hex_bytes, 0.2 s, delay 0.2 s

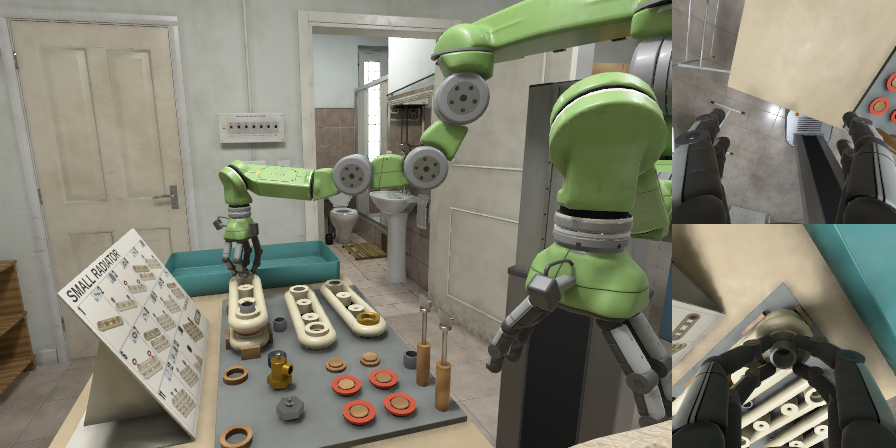R -259 344 1023, 0 100 0, 41 0 91, 19, tips 18 -18 145, 18 17 145, -18 17 145, -18 -18 145. L 231 248 348, 0 100 0, -57 0 82, 126, tips 18 74 147, 18 -74 147, -18 -74 147, -18 74 147. Base. Camera 458, 0 21 98, 100 2 0

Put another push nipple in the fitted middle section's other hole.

7DA7E47718037FB7E3A5F7FC7D380A80087180B8008748088007B4809800800800800800800000800800800800800800800800800800800800800800800
